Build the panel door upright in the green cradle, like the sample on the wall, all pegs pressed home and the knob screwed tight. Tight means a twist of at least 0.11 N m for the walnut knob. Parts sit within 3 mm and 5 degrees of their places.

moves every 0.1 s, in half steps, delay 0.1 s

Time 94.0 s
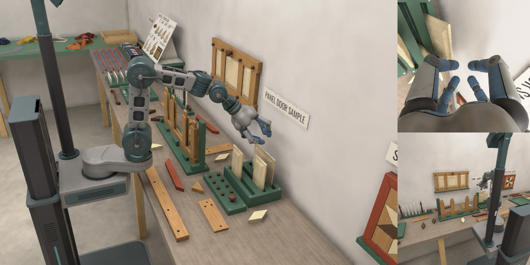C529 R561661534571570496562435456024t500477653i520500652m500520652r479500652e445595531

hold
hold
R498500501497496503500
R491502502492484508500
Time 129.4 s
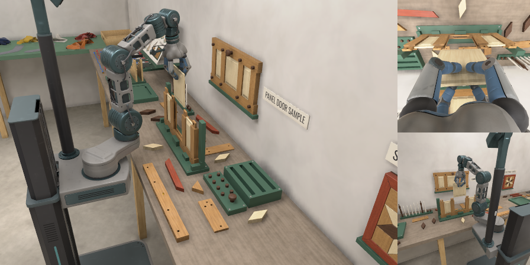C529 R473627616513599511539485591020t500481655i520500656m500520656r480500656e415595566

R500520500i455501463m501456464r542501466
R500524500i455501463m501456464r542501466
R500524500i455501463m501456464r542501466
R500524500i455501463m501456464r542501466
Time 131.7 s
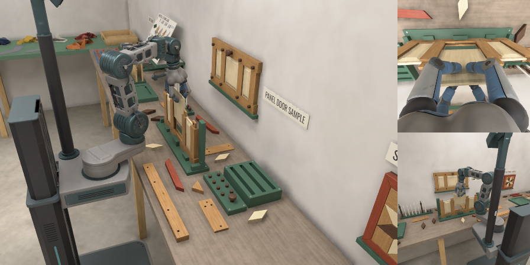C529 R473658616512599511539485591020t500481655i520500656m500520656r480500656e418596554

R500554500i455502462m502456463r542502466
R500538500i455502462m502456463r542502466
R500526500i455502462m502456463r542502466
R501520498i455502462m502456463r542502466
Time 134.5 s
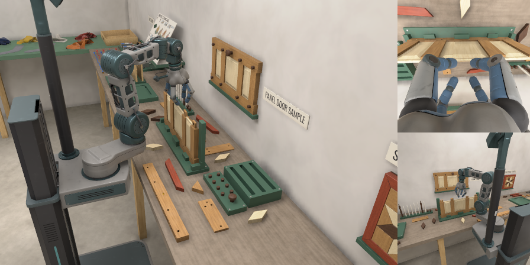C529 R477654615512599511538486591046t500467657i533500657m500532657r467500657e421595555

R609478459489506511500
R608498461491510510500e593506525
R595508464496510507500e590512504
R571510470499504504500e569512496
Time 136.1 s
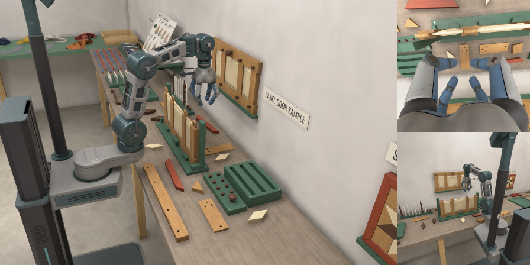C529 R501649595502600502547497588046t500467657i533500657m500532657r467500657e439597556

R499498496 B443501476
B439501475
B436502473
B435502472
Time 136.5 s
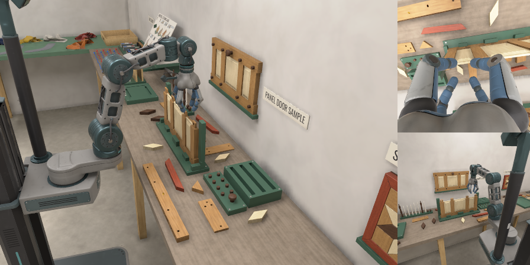C529 R482649577502600502553497585046t500467657i533500657m500532657r467500657e418597543

B436502474
B439501476
B444501478
B450501479
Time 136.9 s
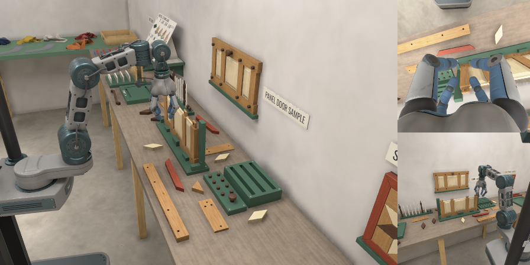C529 R458649559502600502560497580046t500467657i533500657m500532657r467500657e392597531

B458501481
R502500502 B467501486
B477500491
B488500496
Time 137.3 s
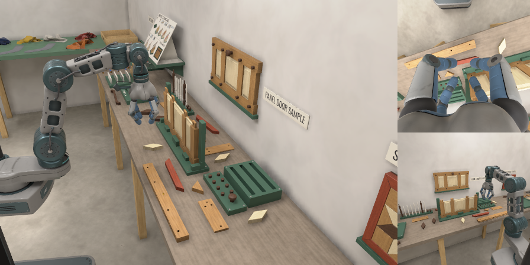C529 R442649548503600502565497576046t500467657i533500657m500532657r467500657e373597524

hold
hold
hold
hold
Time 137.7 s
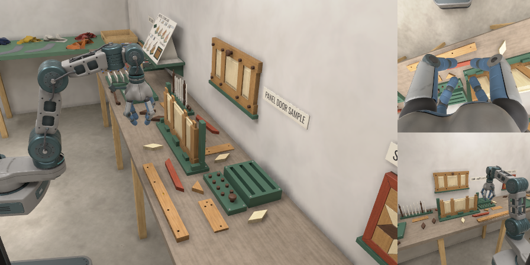C529 R439649547502600502565497576046t500467657i533500657m500532657r467500657e371597523

hold
hold
Rt500489500i511500500m500512500r489500500
Rt500481500i519500500m500520500r481500500
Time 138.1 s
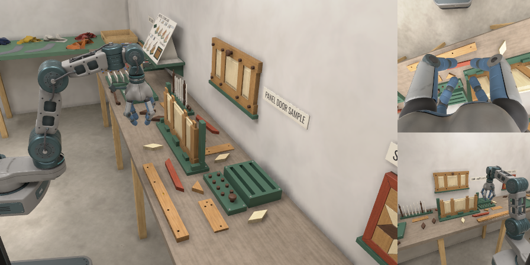C529 R439649547502600501566497575046t500467657i533500657m500532657r467500657e371597523

hold
Rm500511500
hold
hold
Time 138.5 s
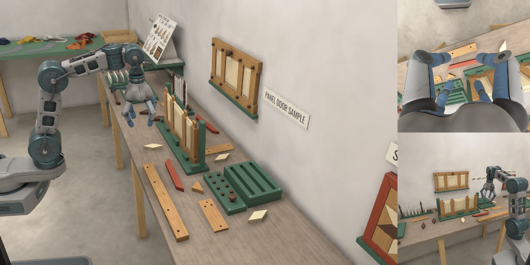C529 R439649547502600501566497575083t500449657i550500657m500551657r450500657e371597523

R504506496
R510516486498498504500
R518532474498496508500
R526548464496494510500
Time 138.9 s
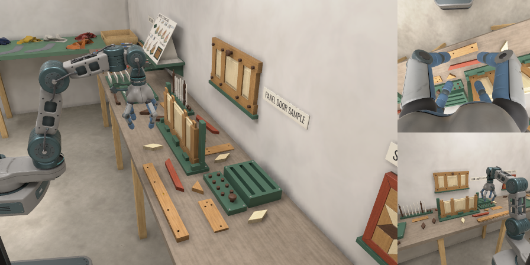C529 R441651545501600501565499576084t500448657i552500657m500551657r448500657e372598523

R535562454496494510500e544516496
R541574442496492512500e550520495
R545582436498490512500e556526485
R543586434498488510500
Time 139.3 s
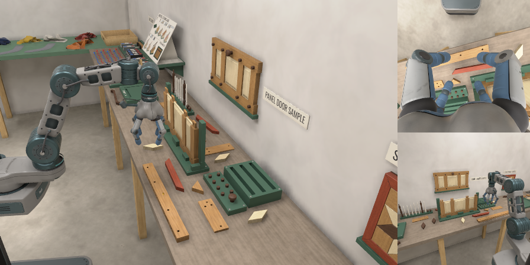C529 R448666534492600498560507580084t500448657i552500657m500551657r448500657e381601522

R541586432498484508500
R539586434500480506500
R537588438500478504500
R533586442500478502500
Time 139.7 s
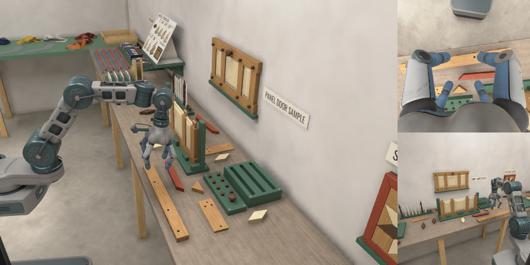C529 R457684520485599496549511587084t500448657i552500657m500551657r448500657e394609516

R527578454500482502500
R516568472500488500500
R508558486500492500500
R502546496
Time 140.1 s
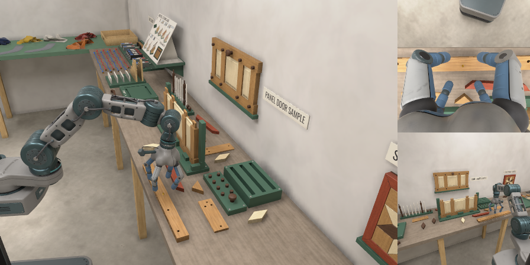C529 R462701511484599494538512592084t500448657i552500657m500551657r448500657e402616511

R500532498
R500514500
hold
hold
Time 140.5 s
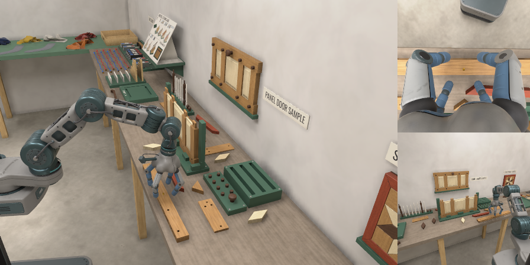C529 R462707511484599494537512592084t500448657i552500657m500551657r448500657e404618511

hold
R500512500
R500526500
R500530500
R500526500500500498500
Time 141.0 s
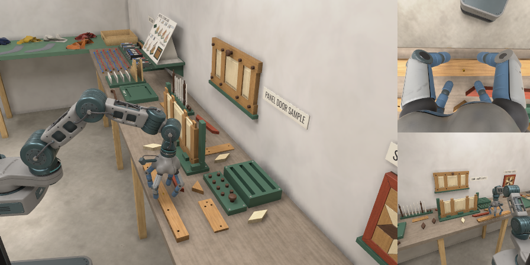C529 R462709511484599494537512592084t500448657i552500657m500551657r448500657e405619511

R498524500
R500522500
R500514500
hold
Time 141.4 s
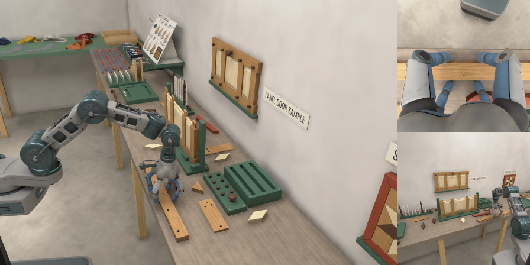C529 R462715511485599494537511592084t500448657i552500657m500551657r448500657e406621511

hold
hold
Rt500505500i495500500m500495500r505500500
hold
Rt500505500m500495500r505500500
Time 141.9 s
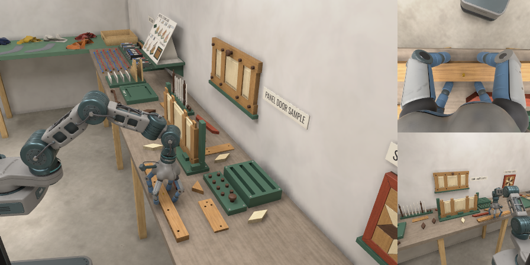C529 R462715511485599494537511592083t500449657i551500657m500551657r449500657e406621511

Rt500505500i495500500m500495500r505500500
Rt500505500i495500500m500495500r505500500
Rt500505500i495500500m500495500r505500500
Rt500501500i495500500m500495500r505500500
Rt500506499i491500498m500491498r509500498
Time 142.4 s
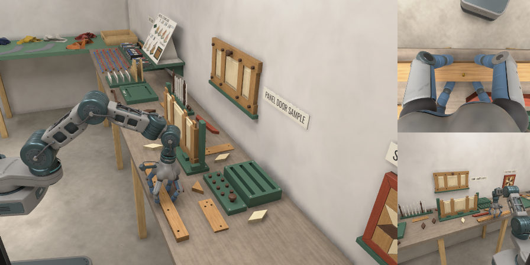C529 R462715511485599494537511592068t500457658i543500658m500543658r456500658e406621511

Rt500520493i471500489m500471489r530500489
Rt500532486i454500476m500454476r546500476
R500498500t500534484i451500472m500450471r550500471
R500490500t500529486m500453473r547500473
R500474498i456500474m500454474r546500474
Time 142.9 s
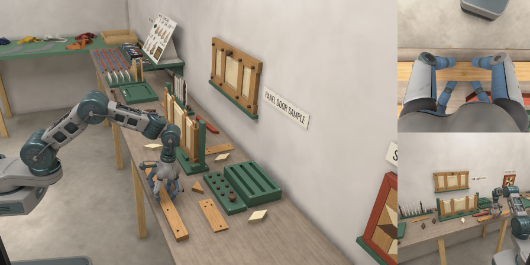C529 R462715511485599494537512592056t500463655i537500655m500538656r462500656e406621511

R500458500
R500450502
R500442510498502498500
R498432520498504494500
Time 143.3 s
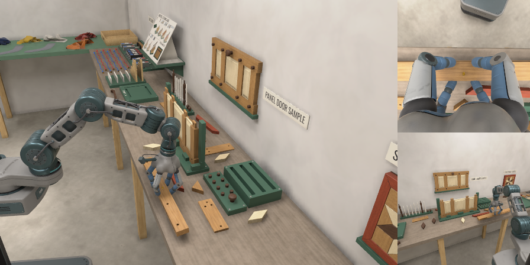C529 R462706511485599494537511592056t500463655i537500656m500538656r462500656e404618511

R498420542498508486500
R497412562498512480500
R495414580500512476500
R495420590502514472500
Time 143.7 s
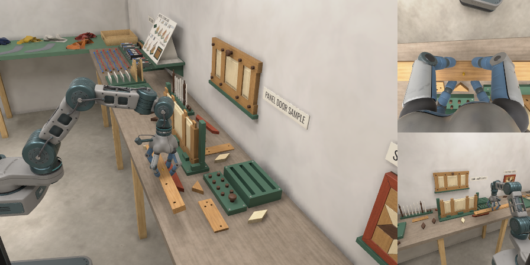C529 R462689522497600493545508589056t500463655i537500656m500538656r462500656e396610515

R497426596506514470500
R495430600510516468500
R495434602514518466500
R497438604518520464500
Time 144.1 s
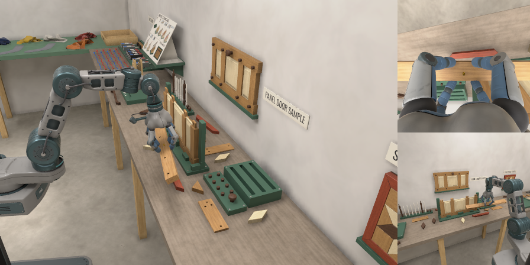C529 R462673543519598498555491583056t500463655i537500656m500538656r462500656e382602522

R499440606524522462500
R499444606528520462500
R499448606528514460500
R499452608524508456500
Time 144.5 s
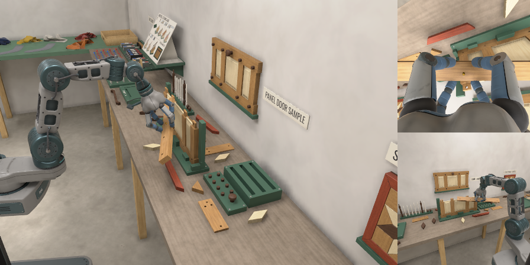C529 R462661566547588510561460569056t500463655i537500656m500538656r462500656e370597526

R499456612519498452500
R501458610513488448500
R501464604505480444500i455499473m501455474r545499474
R499470596497478442500
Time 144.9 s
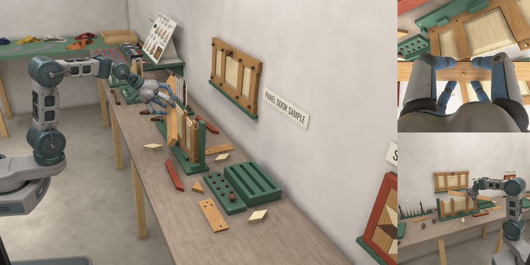C529 R463651590574564522539433564056t500463655i537500656m500538656r462500656e361596531

R499480586493478444500
R503492576491478448500
R513508558490482458500
R520522542490488470500
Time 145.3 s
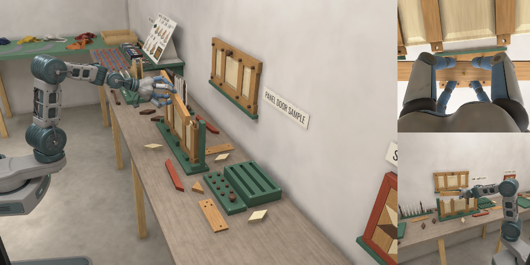C529 R464647609588533533500429570056t500463655i537500656m500538656r462500656e360597540

R524530524494494484500
R524530512498498494500
R516518502
Ri455499473m501455475r545499475
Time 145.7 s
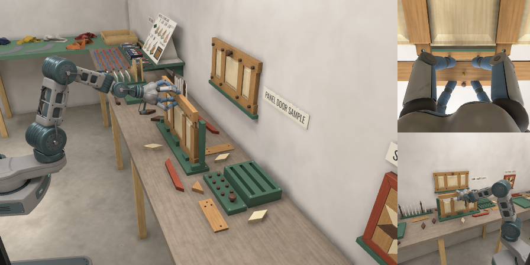C529 R469653614590525536490431572056t500463655i537500656m500538656r462500656e366600549

Ri455499473m501455475r545499475
Ri455499473m501455475r545499475
Ri455499473m501455475r545499475
Ri455499473m501455475r545499475
Ri455499473m501455475r545499475
Ri455499472m501455475r545499475
Ri455499472m501455475r545498475
Ri455498472m501455475r545498475
Ri455498472m501455475r545498475
Ri455498472m501455475r545498475
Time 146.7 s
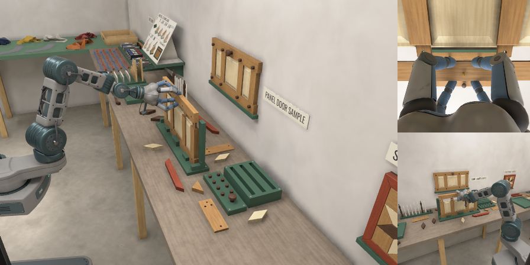C529 R469653614590525536490431572056t500463655i537500656m500538656r462500656e367601549

R500500500i455498472m502455475r545498475
R502506502i455498472m502455475r545498475
R504510502498498502500i455498472m502455475r545498475
R502512502i455498472m502455475r545498475
R500512498500500500500i455498472m502455475r545498475
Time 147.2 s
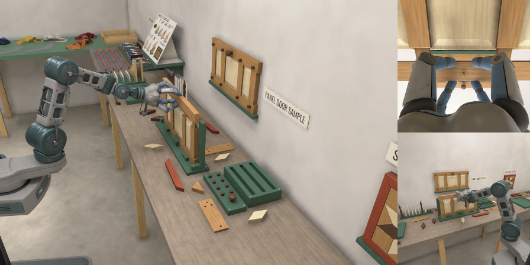C529 R469655614590526536490432573056t500463655i537500656m500538656r462500656e367601549

R498512500i455498472m502455475r545498475
R498508500i455498472m502455475r545498475
R500504498i455498472m502455475r545498475
Ri455498472m502455475r545498475
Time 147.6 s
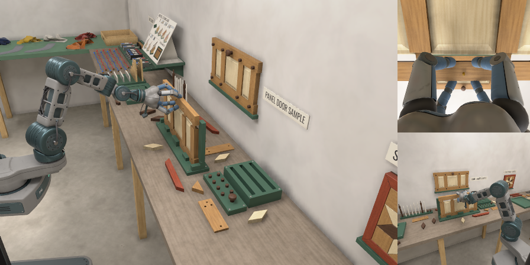C529 R469657614590526536490432573056t500463655i537500656m500538656r462500656e368602550

Ri455498472m502455475r545498475
Ri455498472m502455475r545498475
R498500500i455498472m502455475r545498475
R498506500i455498471m502455475r545498475
R500512500i455498471m502455475r545498475
R500514498i455498471m502455475r545498475
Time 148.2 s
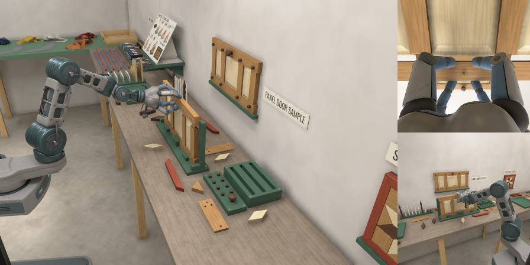C529 R469658614590526536490432573056t500463655i537500656m500538656r462500656e368602551

R500516498i455498471m502455475r545498475
R500514500i455498471m502455475r545498475
R500510500i455498471m502455475r545498475
Ri455498471m502455475r544498475
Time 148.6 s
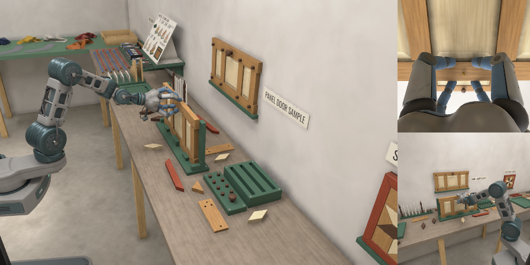C529 R469662614590526536490432573056t500463655i537500656m500538656r462500656e370603552

Ri455498471m502455475r544498475
Ri455498472m502455476r544498476
Ri455498472m502456476r544498476
Rt500516494i474499489m501476491r524499491
Rt500499500i500500499m500500499r500500499
Rt500498500i502500500m500502500r498500500
Rt500496500i504500500m500504500r496500500
Rt500489501i512500501m500510501r490500501
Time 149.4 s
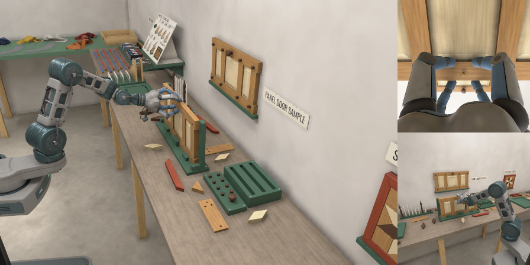C529 R469662614590526536490432572059t500462655i538500656m500540656r460500656e370603553

R500502500t500486501i515500501m500513501r487500501
Rt500489501i514500501m500510501r491500501
Rt500495501i506500501m500505501
hold
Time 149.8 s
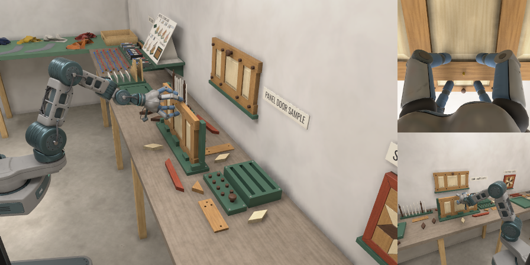C529 R469662614590526536490432573083t500449656i551500657m500551657r449500657e370603553

hold
R492498496
R478492490
R466488488
